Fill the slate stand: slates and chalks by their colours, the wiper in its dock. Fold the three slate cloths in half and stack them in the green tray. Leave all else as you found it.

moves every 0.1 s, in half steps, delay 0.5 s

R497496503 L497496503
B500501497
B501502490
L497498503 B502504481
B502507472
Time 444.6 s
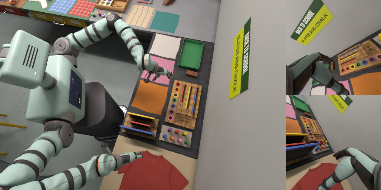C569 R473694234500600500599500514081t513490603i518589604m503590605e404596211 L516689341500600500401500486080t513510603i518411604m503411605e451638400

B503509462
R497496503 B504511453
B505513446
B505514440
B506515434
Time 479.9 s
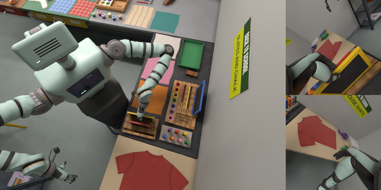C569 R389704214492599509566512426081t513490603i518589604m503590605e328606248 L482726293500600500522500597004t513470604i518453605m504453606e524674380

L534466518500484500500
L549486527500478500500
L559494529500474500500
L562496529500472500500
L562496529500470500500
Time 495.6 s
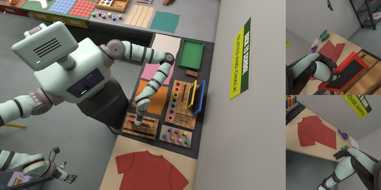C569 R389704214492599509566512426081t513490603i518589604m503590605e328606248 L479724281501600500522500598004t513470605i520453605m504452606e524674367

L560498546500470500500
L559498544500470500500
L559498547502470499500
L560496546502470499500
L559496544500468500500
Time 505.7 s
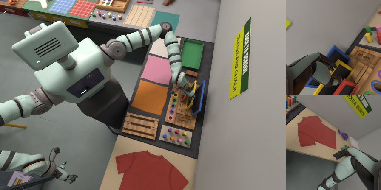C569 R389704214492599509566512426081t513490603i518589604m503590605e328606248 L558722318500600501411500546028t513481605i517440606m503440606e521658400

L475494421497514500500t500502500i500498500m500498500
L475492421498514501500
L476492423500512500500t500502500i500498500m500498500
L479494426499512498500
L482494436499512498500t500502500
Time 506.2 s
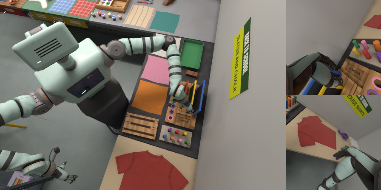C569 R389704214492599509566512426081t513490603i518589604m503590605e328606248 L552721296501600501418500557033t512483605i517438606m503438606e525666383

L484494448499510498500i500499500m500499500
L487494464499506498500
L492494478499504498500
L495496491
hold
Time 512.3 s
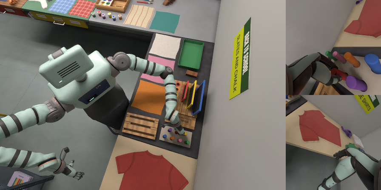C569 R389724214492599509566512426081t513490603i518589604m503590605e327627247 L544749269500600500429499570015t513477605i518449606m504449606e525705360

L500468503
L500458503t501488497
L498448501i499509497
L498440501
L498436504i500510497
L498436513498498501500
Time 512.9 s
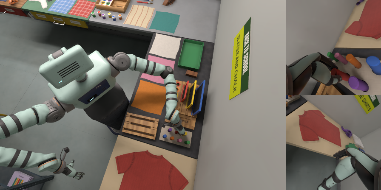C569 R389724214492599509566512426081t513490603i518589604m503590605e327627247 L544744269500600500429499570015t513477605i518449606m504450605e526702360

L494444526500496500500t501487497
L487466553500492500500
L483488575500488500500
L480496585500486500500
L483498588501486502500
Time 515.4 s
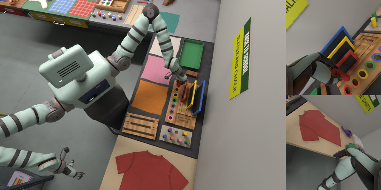C569 R389724214492599509566512426081t513490603i518589604m503590605e327627247 L553726356499600499405500532015t514477605i519449606m503450605e498632409

L499532498t502491498
L497522500
Lt501490498
hold
hold
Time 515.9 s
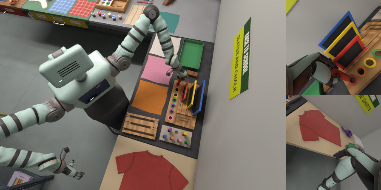C569 R389724214492599509566512426081t513490603i518589604m503590605e327627247 L556736364500600499404500528015t514477605i519449606m503450605e502639412

hold
L498502501498500501500
L500506503498500504500
L500506503
L498508501
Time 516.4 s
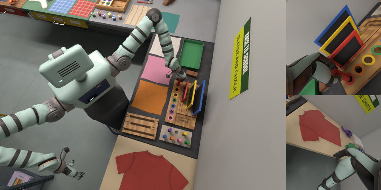C569 R389724214492599509566512426081t513490603i518589604m503590605e327627247 L555740364500600499404500528015t514478605i517449606m503450605e504642412

L497510500
L497510500t500490497m500501500
L498512501
L498514501
L498514501
L498512501
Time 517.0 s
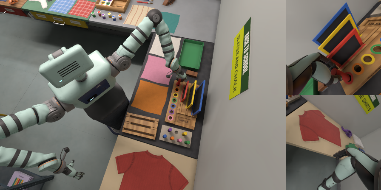C569 R389724214492599509566512426081t513490603i518589604m503590605e327627247 L556743364498600499404498528015t514478605i517449606m503450605e506644412

L498506501
L498500501
hold
hold
Lt500495499i500504499
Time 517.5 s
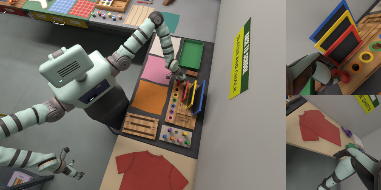C569 R389724214492599509566512426081t513490603i518589604m503590605e327627247 L556747364498600498404498528015t513477604i517449606m503449606e508648412

Lt500499500i500501500m500501500
Lt500501500i500499500m500499500
Lt500502500i500498500m500498500
Lt500502500i500498500m500497500
Lt500503500i500497500m500496500
Lt500507500i500489499m500489500
hold
Lt500503500i500493499
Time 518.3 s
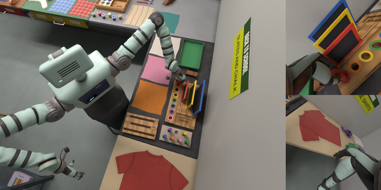C569 R389724214492599509566512426081t513490603i518589604m503590605e327627247 L556748364498600499404498528019t513479605i518447606m503449606e508648412

hold
Lt500499500
hold
hold
hold
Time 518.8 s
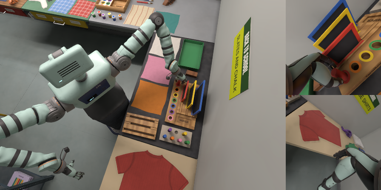C569 R389724214492599509566512426081t513490603i518589604m503590605e327627247 L556748364498600499404498528036t513486605i518437605m503438606e508648412

L497486500
L497474500
L497460503
L498450501
L495446494500502500500
L492448481500504500500
L485464455500508500500
L480482433500512500500
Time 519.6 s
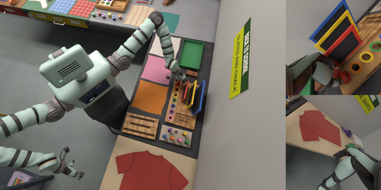C569 R389724214492599509566512426081t513490603i518589604m503590605e327627247 L556745364498600499404498528035t513485605i518437605m503437606e505644412

L478494422499516498500
L477498417499516498500
L478498419499516498500
L477496420500516500500
L475496419500516500500
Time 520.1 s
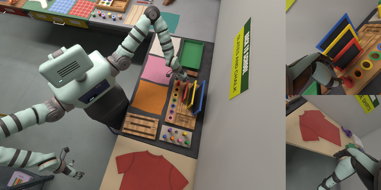C569 R389724214492599509566512426081t513490603i518589604m503590605e327627247 L553733357498600499405498532035t513485605i518437605m503437606e503639410

L475498419499516498500
L475498419499516498500e541580468
L475496419499514498500
L477496417499514498500
L477498417499514498500
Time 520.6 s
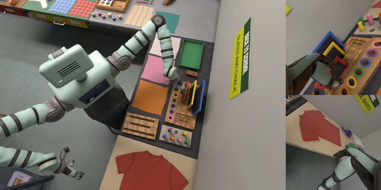C569 R389724214492599509566512426081t513490603i518589604m503590605e327627247 L547733334499600500411499546035t513485605i518437605m503437606e514657410

L478498419499514498500
L481498419500512500500
L485498418500510500500
L487496417499508498500
L490498417499506498500
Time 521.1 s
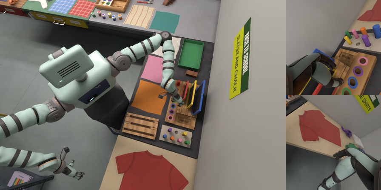C569 R389724214492599509566512426081t513490603i518589604m503590605e327627247 L541733311500600500419500558035t513485605i518437605m503437606e524678397

L491498416499504498500i500499500m500499500
L492498417499504498500
L492498420497504500500
L494500421497504500500
L495502426499504498500
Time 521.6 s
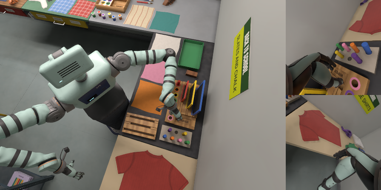C569 R389724214492599509566512426081t513490603i518589604m503590605e327627247 L537733288500600500425499566035t513485605i518437605m503437606e529690375

L494516447
L498532470
L501534489
L500532500i500501500m500501500
L500532503
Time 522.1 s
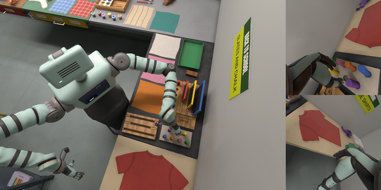C569 R389724214492599509566512426081t513490603i518589604m503590605e327627247 L535734264500600501428499569036t513485605i518436605m503436606e527695353

L500532503
L500526503
L500520503
L500510503
hold
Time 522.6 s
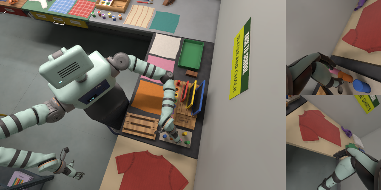C569 R389724214492599509566512426081t513490603i518589604m503590605e327627247 L535742258500600500428500569036t513485605i518436605m503436606e524701349

hold
hold
Lt500495500i500505500m500506500
hold
Lt500495500m500506500
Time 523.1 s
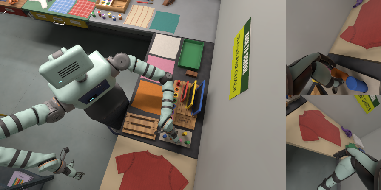C569 R389724214492599509566512426081t513490603i518589604m503590605e327627247 L535748258500600500428500569035t513485605i518437605m503437606e524703349

Lt500495500i500505500m500506499
Lt500496500m500506500
Lt500495500i500505500m500506500
L498496501500502500500t499495500i500505500m500505500
Lt499500500i500505500m500501500
L500498503t500497499i500501500m501502499
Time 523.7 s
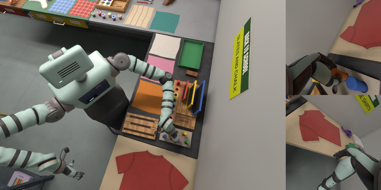C569 R389724214492599509566512426081t513490603i518589604m503590605e327627247 L535748258500600500428500569024t513480605i518442605m503444606e524703349

L500498503t501492498i500502499m501503499
Lt501488497i500504498m500504498
hold
Lt501489497i499506498m500505498
hold
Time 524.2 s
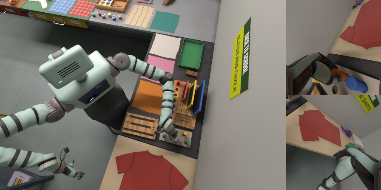C569 R389724214492599509566512426081t513490603i518589604m503590605e327627247 L535748258500600500429500570017t513478605i518447606m503448606e524703349

hold
L500486503
L500476503
L498472501
L498466501
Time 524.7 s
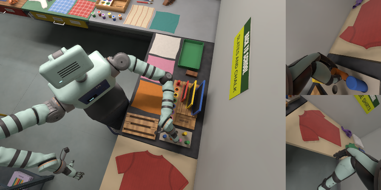C569 R389724214492599509566512426081t513490603i518589604m503590605e327627247 L535748258500600500429500570015t513476604i517447605m503449605e524703349

L500456503
L500446503
L498436501
L500434506
L501440520500498500500
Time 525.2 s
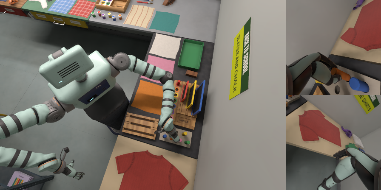C569 R389724214492599509566512426081t513490603i518589604m503590605e327627247 L535743258500600500429500570015t513476604i517447605m503449605e525701349

L501452538500496500500
L502470564500494500500t500489497i500507498
L505488583500492500500
L506498590501492502500
L504500591501492502500e505474583
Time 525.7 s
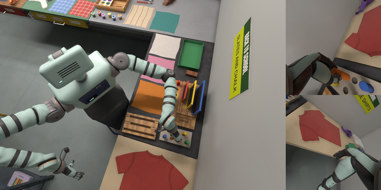C569 R389724214492599509566512426081t513490603i518589604m503590605e327627247 L535727259500600500428500570015t513476604i517447605m503449605e527693350

L503498590501490502500
L504498588501490502500
L507500589501490502500
L511500590501490502500
L513498589501490502500
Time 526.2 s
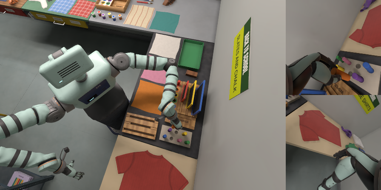C569 R389724214492599509566512426081t513490603i518589604m503590605e327627247 L536724280501600499424501565015t513476604i518447605m503449605e530687370

L517500588501490502500
L520500588500488500500
L521498587500488500500
L522498584501488502500
L524498584503488500500
